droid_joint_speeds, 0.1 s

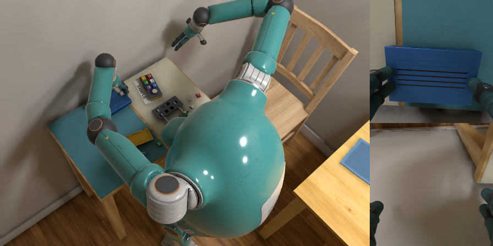R joints 27 103 -37 113 -112 55 144, 417 -527 93, 35 -24 -91, 31 94 -13, 126, tips 0 -75 145, 12 74 146, -12 74 146. L joints 88 5 -64 48 -110 87 131, 516 -94 38, 0 -1 -100, 30 95 -1, 99, tips 0 59 145, 12 -57 146, -12 -57 146. Torso joints 472. Base. Camera -101 486 1249, 22 -46 -86, -85 -52 7

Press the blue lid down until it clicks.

[0.01, 0.00, 0.00, -0.01, 0.01, 0.00, -0.01, 0.00, 0.000, 0.000, 0.000, 0.000, 0.000, 0.000, 0.000, 0.000, 0.000, -0.01, -0.04, -0.02, -0.08, -0.01, -0.04, -0.04, 0.20, 0.000, 0.000, 0.000, 0.000, 0.000, 0.000, 0.000, -0.010, 0.002, -0.002, 0.000, 0.000, 0.00]
